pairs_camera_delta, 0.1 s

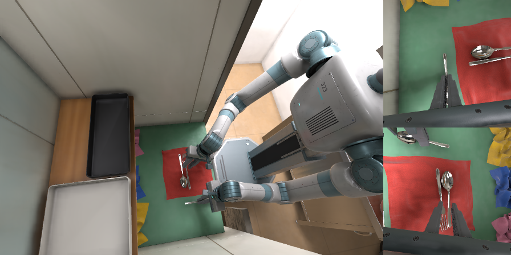R -23 203 995, -44 54 72, -90 -23 -38, 23. L 44 375 956, -45 46 77, -18 -89 43, 4. Base. Camera 1850, 12 -40 -91

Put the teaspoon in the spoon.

R: position x=-9 y=-10 z=-1 rotation rx=-1.9 ry=+5.5 rz=+7.8 grip=+3 | L: position x=-1 y=-9 z=-11 rotation rx=+0.0 ry=+0.2 rz=+0.4 grip=-4 | base forward=+0 left=+0 turn_left=+0.0
